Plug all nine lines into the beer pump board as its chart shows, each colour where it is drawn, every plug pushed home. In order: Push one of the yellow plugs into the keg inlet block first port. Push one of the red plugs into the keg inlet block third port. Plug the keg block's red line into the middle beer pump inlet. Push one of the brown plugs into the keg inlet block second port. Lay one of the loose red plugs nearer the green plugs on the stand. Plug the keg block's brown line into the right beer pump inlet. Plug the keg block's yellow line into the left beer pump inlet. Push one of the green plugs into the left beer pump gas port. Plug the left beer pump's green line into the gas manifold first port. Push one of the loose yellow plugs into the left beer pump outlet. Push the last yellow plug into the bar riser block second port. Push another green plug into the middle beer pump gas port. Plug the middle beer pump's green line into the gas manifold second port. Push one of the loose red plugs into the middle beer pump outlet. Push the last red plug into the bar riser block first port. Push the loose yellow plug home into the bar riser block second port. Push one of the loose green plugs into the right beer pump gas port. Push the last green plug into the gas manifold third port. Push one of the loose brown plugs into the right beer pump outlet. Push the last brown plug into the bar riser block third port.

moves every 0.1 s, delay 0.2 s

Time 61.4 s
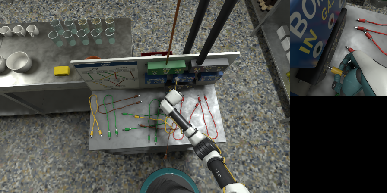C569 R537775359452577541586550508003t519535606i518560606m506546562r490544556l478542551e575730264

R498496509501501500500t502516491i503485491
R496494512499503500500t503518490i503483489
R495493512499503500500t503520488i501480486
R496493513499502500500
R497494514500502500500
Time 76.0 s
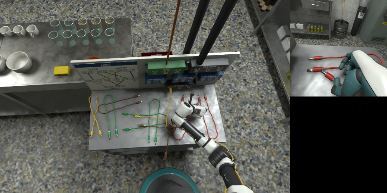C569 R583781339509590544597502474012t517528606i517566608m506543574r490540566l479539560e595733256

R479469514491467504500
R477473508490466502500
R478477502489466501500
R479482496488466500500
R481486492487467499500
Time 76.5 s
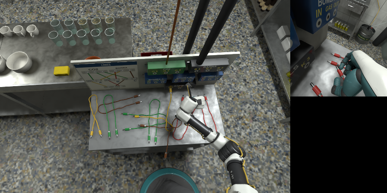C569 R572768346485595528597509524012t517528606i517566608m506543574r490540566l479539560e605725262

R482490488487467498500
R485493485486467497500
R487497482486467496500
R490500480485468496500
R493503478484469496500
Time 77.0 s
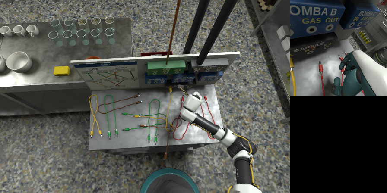C569 R564763340481598496570517570012t517528606i517566608m506543574r490540566l479539560e613717265

R495504476483468497500
R498507475483469498500
R501508475483469498500
R504509475482469499500
R506510475481469501500
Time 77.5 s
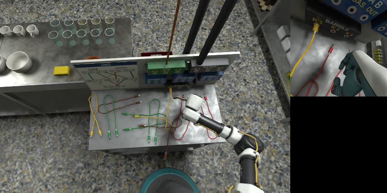C569 R562766328498593463528536589012t517528606i517566608m506543574r490540566l479539560e617711267

R509511476481470503500
R511512477481471505500
R513512479482471507500
R514512482482472510500
R515511487483473514500
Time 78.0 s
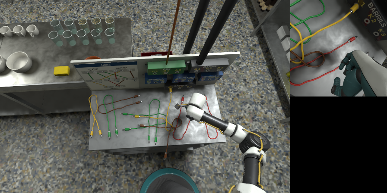C569 R567772315520578440482563576012t517528606i517566608m506543574r490540566l479539560e620706268

R515512492485474518500
R515511500490477522500
R514511508495481525500
R514510519501485527500
R514509529508489527500
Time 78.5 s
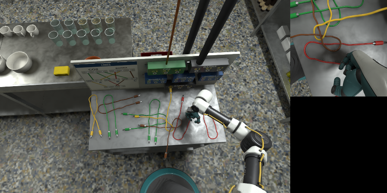C569 R575778311527570434437565543012t517528606i517566608m506543574r490540566l479539560e620705270

R516507539515494526500
R517504547521498523500
R519501549523501519500
R519499547523504513500
R518498540521505509500
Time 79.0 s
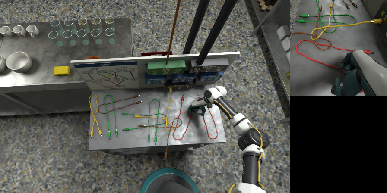C569 R582783330502588452412524541012t517528606i517566608m506543574r490540566l479539560e616704273

R516497533519505505500
R512496522514504502500
R506497509
R501497501
hold
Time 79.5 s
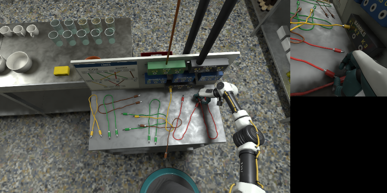C569 R589783348488597480414500551012t517528606i517566608m506543574r490540566l479539560e612703275

R499497497
hold
hold
R494497486496495497500
R488497474491490492500
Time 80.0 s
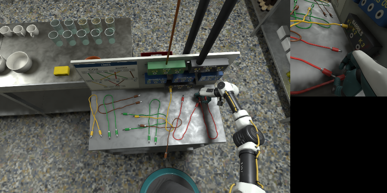C569 R589783349488597480414500551012t517528606i517566608m506543574r490540566l479539560e612703275

R484497461486486487500
R484496453484485482500
R486495448484487477500
R488493448485491473500
R490489453490498469500
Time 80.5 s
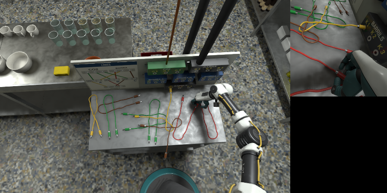C569 R585782333512592463409525532012t517528606i517566608m506543574r490540566l479539560e618703272

R491486460495504468500
R491484470502511469500
R490484479508517473500
R489483489513522477500
R489484495516525481500
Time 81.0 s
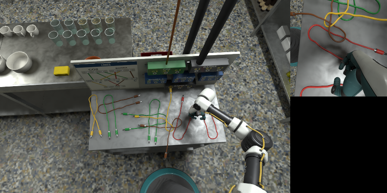C569 R582777314551571452434568532012t517528606i517566608m506543574r490540566l479539560e621705268

R489485501518526486500
R490486505519527489500
R490487508520528492500
R491489510520528494500
R492490511520528497500
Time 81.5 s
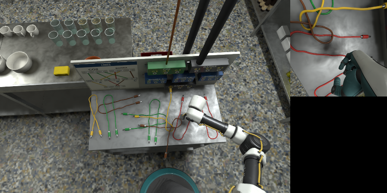C569 R577770313549572450475566571012t517528606i517566608m506543574r490540566l479539560e619710266

R493490512520529498500
R494491513520530500500
R496492514519530501500
R497494515519529502500
R498495515519529502500
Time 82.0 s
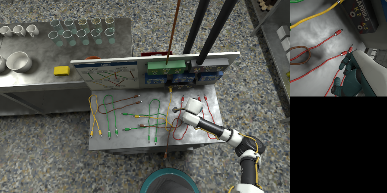C569 R573766320528586458518538591012t517528606i517566608m506543574r490540566l479539560e616715264

R499496515519530503500
R501496515518530503500
R503498515518530503500
R504500514518530504500
R505502513518530504500
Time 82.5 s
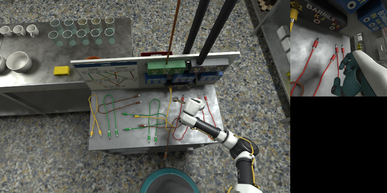C569 R572765328507597478561513578012t517528606i517566608m506543574r490540566l479539560e611721263

R506503512518530504500
R507506510517530503500
R509509509517530503500
R510512507517530503500
R511514505517530502500
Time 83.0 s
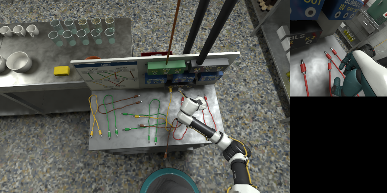C569 R575767336496600507592500540012t517528606i517566608m506543574r490540566l479539560e604727260

R512517501516530501500
R512519499515529501500
R511520496514526500500
R510520494512523499500
R508519492510519498500
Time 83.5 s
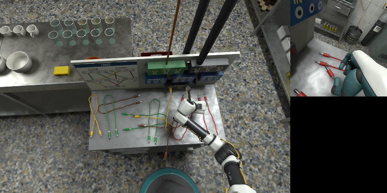C569 R581777339505593536599499487012t517528606i517566608m506543574r490540566l479539560e596732257

R507516492508516498500
R504510494506510499500
hold
hold
hold
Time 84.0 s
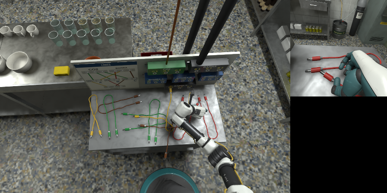C569 R584784337516588544594500465012t517528606i517566608m506543574r490540566l479539560e591735255

hold
hold
R500498500
R501499501
hold
R500499500
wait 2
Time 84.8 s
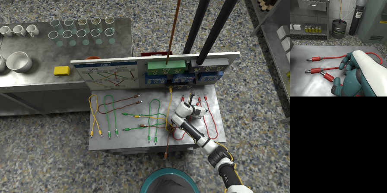C569 R585784337516588544594501465012t517528606i517566608m506543574r490540566l479539560e591735255

R498505502500505500500
R497511505500511500500
R495515508500514499500
R495515508500513499500
R498513508
R502511507500503500500
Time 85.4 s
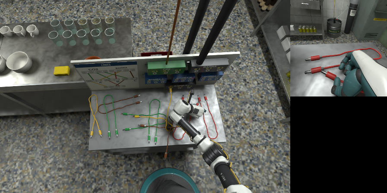C569 R584789339522588541588500453012t517528606i517566608m506543574r490540566l479539560e578733260

R504507505
R503504503
Rt500499501i500501500m500500501
Rt500504501i500496500
hold
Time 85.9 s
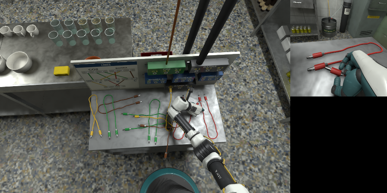C569 R585793343525588540586500448011t517528605i517566607m506543574r490540566l479539560e572730263

hold
Rt500502501i501496501
Ri500496501
Rt500502501i500501501
Rt500507497i501493497m500500499r500500499l500500499
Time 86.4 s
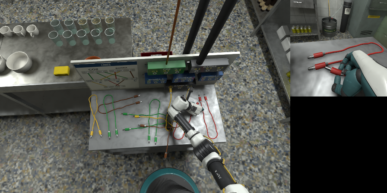C569 R585793343524588540586500449005t518532606i518561607m507543574r490540566l479539560e573730263

Rt501516492i503485492m500500497r500500497l500500497
Rt502522487i504479487
Rm500500497r500500497l501500497
Rm500500497r500500497
Ri504480488m500500497r500500497l501501498
